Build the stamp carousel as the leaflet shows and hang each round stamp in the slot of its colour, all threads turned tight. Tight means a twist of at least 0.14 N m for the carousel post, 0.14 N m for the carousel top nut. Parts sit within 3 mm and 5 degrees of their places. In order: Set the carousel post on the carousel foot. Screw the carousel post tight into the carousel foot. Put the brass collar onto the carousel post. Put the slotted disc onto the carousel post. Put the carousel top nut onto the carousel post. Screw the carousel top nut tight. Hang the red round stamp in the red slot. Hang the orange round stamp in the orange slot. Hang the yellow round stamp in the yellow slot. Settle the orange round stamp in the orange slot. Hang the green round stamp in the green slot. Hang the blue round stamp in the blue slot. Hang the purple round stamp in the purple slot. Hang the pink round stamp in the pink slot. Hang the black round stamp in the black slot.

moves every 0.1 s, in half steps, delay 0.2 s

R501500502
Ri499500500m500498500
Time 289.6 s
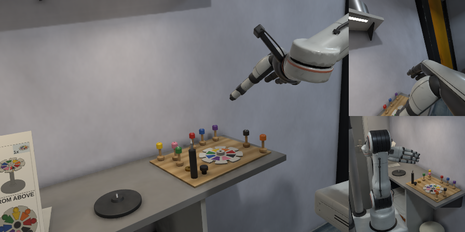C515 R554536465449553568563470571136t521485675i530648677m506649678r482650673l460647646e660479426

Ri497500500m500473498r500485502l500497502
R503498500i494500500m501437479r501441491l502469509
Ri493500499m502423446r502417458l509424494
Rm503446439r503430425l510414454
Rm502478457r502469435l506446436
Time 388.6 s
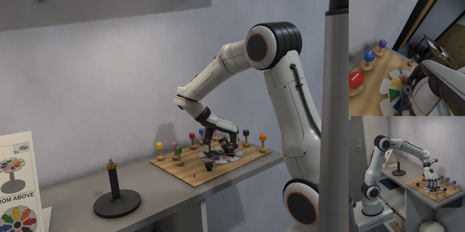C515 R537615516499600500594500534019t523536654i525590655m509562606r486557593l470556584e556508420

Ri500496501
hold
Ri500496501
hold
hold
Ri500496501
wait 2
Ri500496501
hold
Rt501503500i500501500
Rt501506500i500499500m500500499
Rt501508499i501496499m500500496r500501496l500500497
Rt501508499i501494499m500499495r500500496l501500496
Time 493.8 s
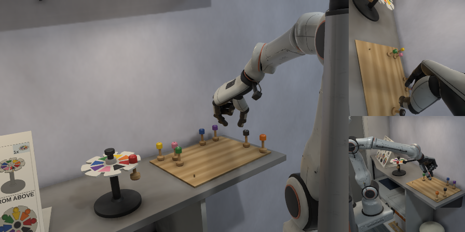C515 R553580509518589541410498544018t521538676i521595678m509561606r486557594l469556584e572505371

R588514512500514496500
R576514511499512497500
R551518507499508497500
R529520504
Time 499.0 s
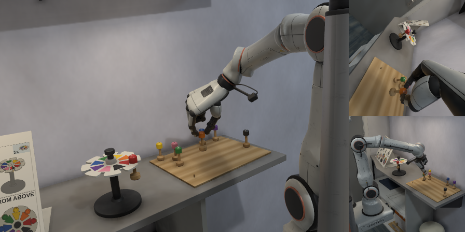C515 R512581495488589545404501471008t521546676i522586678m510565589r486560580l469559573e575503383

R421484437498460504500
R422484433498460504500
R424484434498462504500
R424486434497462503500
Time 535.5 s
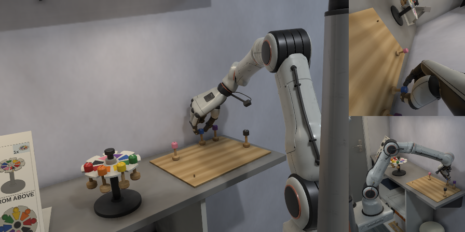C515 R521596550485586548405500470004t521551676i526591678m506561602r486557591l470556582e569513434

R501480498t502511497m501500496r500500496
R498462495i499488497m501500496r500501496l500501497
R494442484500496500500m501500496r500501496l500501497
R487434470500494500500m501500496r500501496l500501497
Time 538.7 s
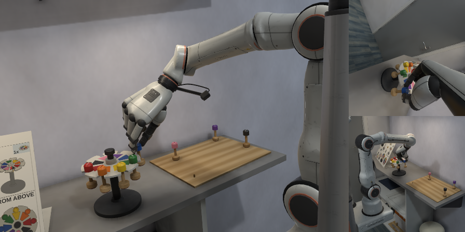C515 R467575459463588529438500421005t516550675i523589677m509564589r486560579l469559573e573503392

hold
hold
hold
R499502488t502516495i502485495
R494504480t502517495i502484495
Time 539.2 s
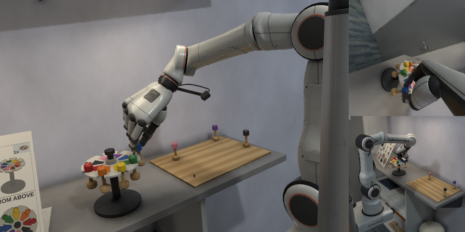C515 R467575460463588529438500421005t516550675i523589677m509564589r486560579l469559573e573503392

R486502477i502483495
R481498479500500500500
R486498483500506500500
R496498485500514500500
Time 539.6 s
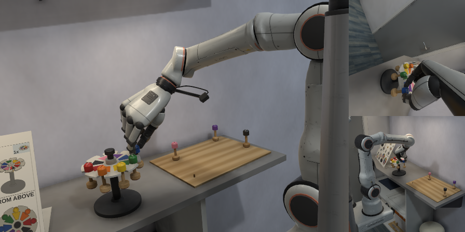C515 R464576455463588529438500421004t515551675i523589677m509564589r486560579l469559573e574503391

R504498482499524502500
R506498476499530502500
R507498475501534503500
R507498475502536501500
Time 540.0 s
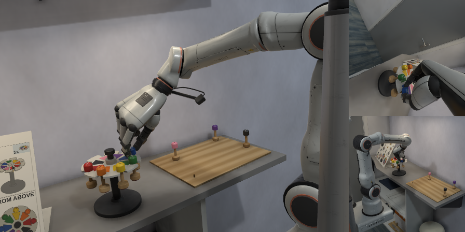C515 R464576452468589533428500431004t515551675i523589677m509564589r486560579l469559573e579503386

R505498474502536501500
R502498475502538501500
R500498476501536503500
R497498477501534503500
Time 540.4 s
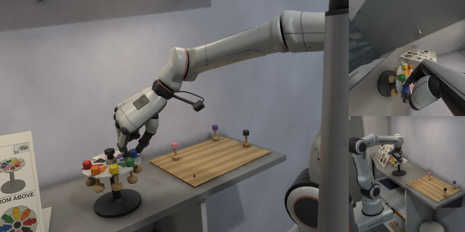C515 R465577447481589542410501456004t515551675i523589677m509564589r486560579l469559573e590505381

R497498477500532500500
R496498479500530500500
R497500486501524503500t505517495i502484495
R498502490501514503500
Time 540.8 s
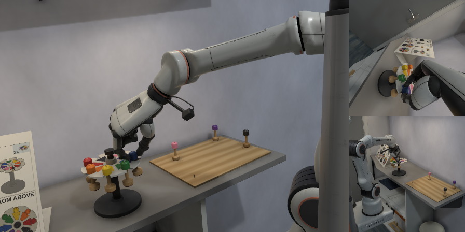C515 R465577442492589545402501480004t515551675i523589677m509564589r486560579l469559573e595506383

R500502496502506501500
hold
hold
hold
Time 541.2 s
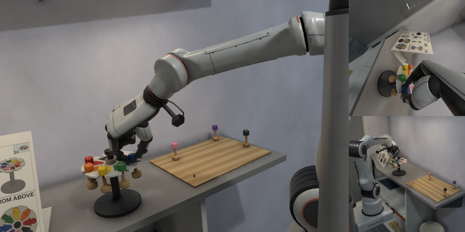C515 R464577441494588547401500487004t516551675i524589677m509564589r486560579l469559573e596506384

R502500501500498500500t503510497i501490497
Rt500502500i500498500
R502500501500498500500t500499500i500501500
R500498500500496500500t500499500i500502500
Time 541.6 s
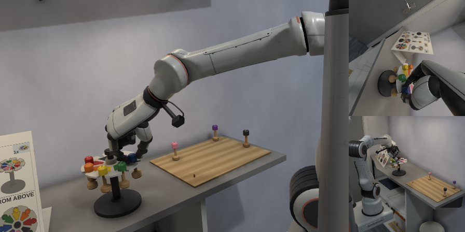C515 R464577441494588547401500486005t516551675i524589677m509564589r486560579l469559573e596506384

R502498501500496500500t500498500i500502500
R504496502500496500500t500498500i500502500
R505484504t500496500i500503500
R508470512i500502500
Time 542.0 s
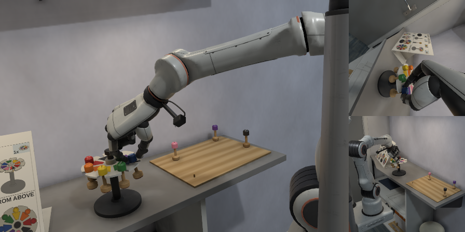C515 R464577441493588547401500484009t515548676i523592678m509564589r486560579l469559573e596506383

R519468530t502494500m500499505r500499502l501498503
R533476549t504494500i499499500m500499508r500499505l501497504
R546492570t504495500i498500500m500499508r500496507l501497508
R555504585500500500500t503497501m500500509r500498508
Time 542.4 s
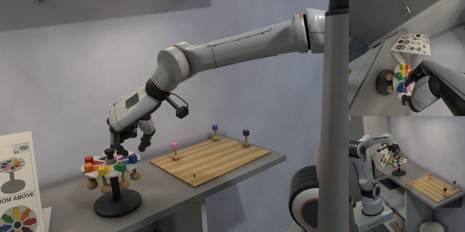C515 R468571447492588547401500483016t517542676i523594678m509563593r486559582l469557575e597507380

R560510592t502498501m500500503r500500506l500499505
R560512592503498499500m500500503r500501505
R560512592t501500500m500500503r500500503l501500503
R559512594t501500500r500500503
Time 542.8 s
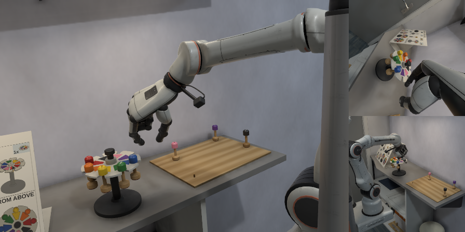C515 R479572463491588546402499482019t520538677i522594678m509562600r486558590l469555582e591507374

R560512592m499500503r500499502
R558512591m499500503l500500501
R558512591503500497500
R558512591
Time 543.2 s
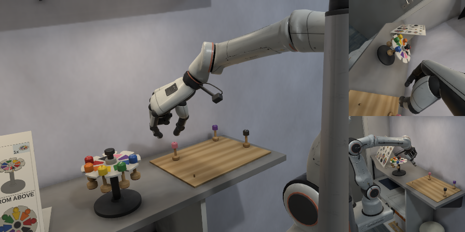C515 R492575484490588547402499481019t521538677i522594678m509562603r486557593l470556584e581504378

R560512592m500500501
R560512592503500499500
R559512589
R557512588
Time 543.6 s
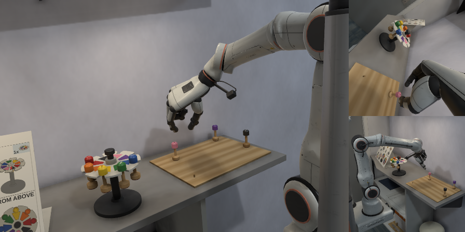C515 R506577506489587548402499480019t521538677i522594678m509562605r486557594l470555585e573503390

R557512588
R559512589503500497500
R559510589
R557510588
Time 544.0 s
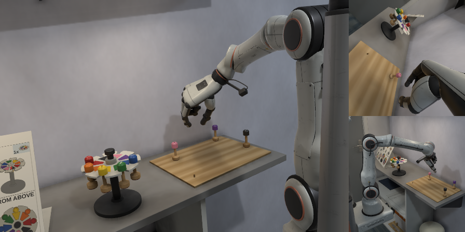C515 R519580526490587548402499480019t521538677i522594678m509561605r486557594l470555585e571504407

R557510588
R556512586504500500500
R549512574
R541514561
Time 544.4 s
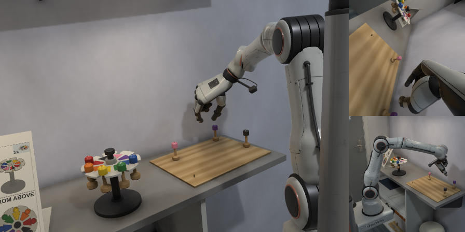C515 R532582546489587549402500479019t521538677i522594678m509561605r486557594l470555585e572508425

R526516540m499500500
R514516519
R505508504
R501500498i501500500
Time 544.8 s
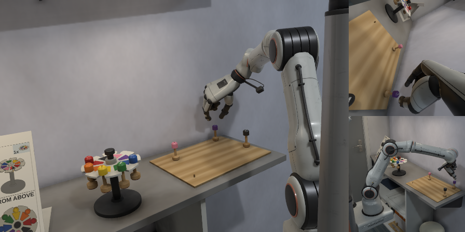C515 R538586556489586549402500479019t521538677i522594678m508561605r486557594l470555585e574513435

hold
hold
hold
hold
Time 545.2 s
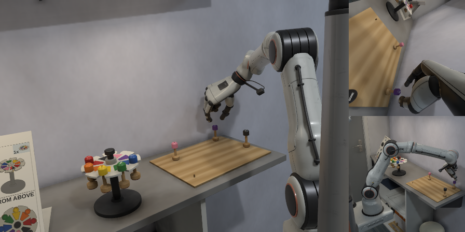C515 R538587557490586550402500480019t521538677i523594678m508561605r486557594l470555585e573513434

R500496496
R498496495
Rm499500500
hold
hold
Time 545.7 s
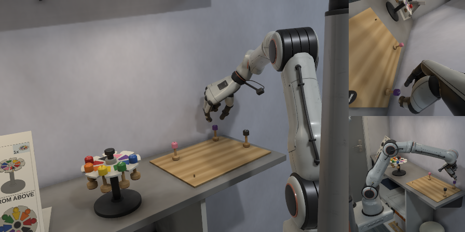C515 R538586556490586550402500480019t521538677i523594678m507561605r486557594l470555585e573512434

R500510504m499500500
R498522510
R496532514
R495536511i501500500m499500500
R498532504
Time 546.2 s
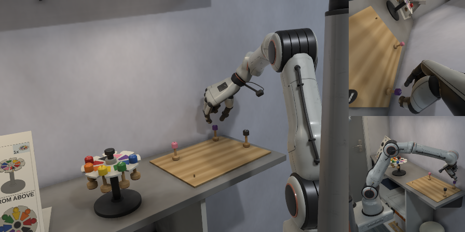C515 R537590558490586550402500480019t521538677i523594678m507561605r486557594l470555585e573514437

R500520500m499500500
R501508498m499500500
hold
Rm499500500
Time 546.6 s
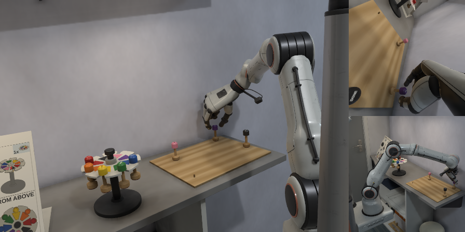C515 R537596559490586550402500480019t521538677i525594678m506561605r486557594l470555585e573515438

Ri500501500m499500500
Rt500503500
Rt500505500i500498500
Rt500505500i500499500m499500500
Rt500505500i501499500
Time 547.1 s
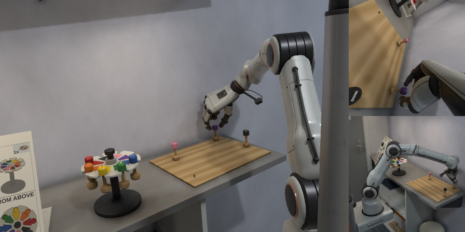C515 R537596559490586550402500480015t521542677i526594678m505561605r486557594l470555585e573515438

Rt500504500i501499500
Rt500504500m499501500
Rt500504500
Rt500504500m499500500
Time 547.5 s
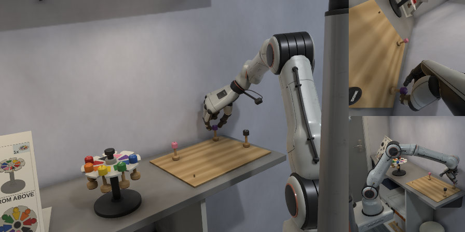C515 R537596559490586550402500480009t521547677i527593678m504562605r486557594l470555585e573515438

Rt500504500i500499500m499500501
Rt500504500i499499500m500500501
Rt500501500i498503500m501500500
Rt501505498i498497499m502500498r500501498l501500499
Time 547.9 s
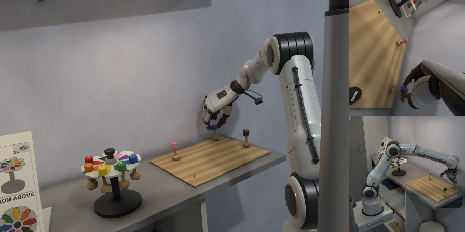C515 R537596559490586550402500480006t521550677i528593678m504562605r486557594l470555585e573515438

Rt501510496i499490497m502499495r500500496l501500496
Rt501513495i499487496r500500496
Rm502500495r500500496l501501496
R497484492i499489497m502500495r500500496l501501496
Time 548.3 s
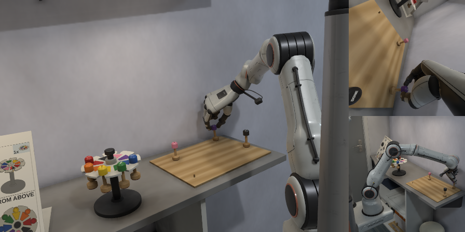C515 R537596559490586550402500480002t521553675i525593677m506561601r486557590l470556581e573515438

R491470485500498500500r500500496
R480466465500492500500t501511497m501500496r500501496l500501497
R467472446500488500500m500500496r499501496l500501497
R455478428498484499500m500500496r499501496l500501497
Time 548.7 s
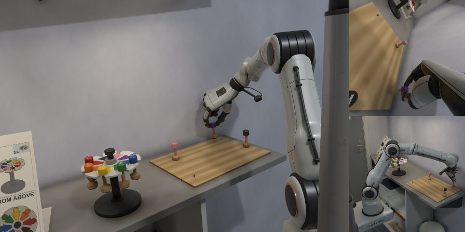C515 R535592556488586550403500477003t521553675i524593677m508561596r487557585l470557577e573513435

R448482418498482499500i500489497m501501496r499501496l500501497
R444484414498480499500
R444484414496480498500m501502498r500502498l500501498
R444482414496480500500
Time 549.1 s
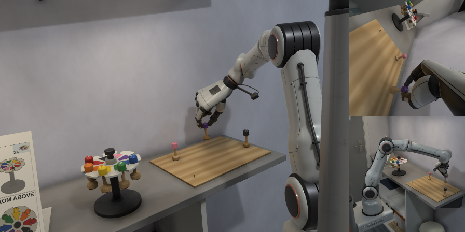C515 R523588539483586548406501465003t521553676i523593677m509562591r486558581l469558573e570508424

R444482414496480500500
R444484412496480500500t500511496i501488497m500501499r499502499
R444484414496480500500
R445484415496480500500
